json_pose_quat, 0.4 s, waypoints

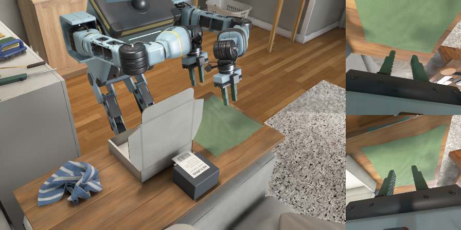R 424 105 150, 30 0 -95, -3 100 -1, 38. L 609 117 150, 31 2 -95, -3 100 1, 38. Base. Camera 1263 -703 866, -61 49 -62, 61 79 3
{"right": {"position": [0.424, 0.105, 0.150], "rotation": [0.151, -0.016, 0.988, -0.003], "gripper": 0.038}, "left": {"position": [0.609, 0.117, 0.150], "rotation": [0.156, -0.013, 0.988, 0.006], "gripper": 0.038}, "base": [0.000, 0.000, 0.000]}

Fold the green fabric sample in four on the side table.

{"right": {"position": [0.430, 0.109, 0.048], "rotation": [0.158, -0.017, 0.987, 0.004]}, "left": {"position": [0.690, 0.120, 0.053], "rotation": [0.153, -0.013, 0.988, 0.004]}}
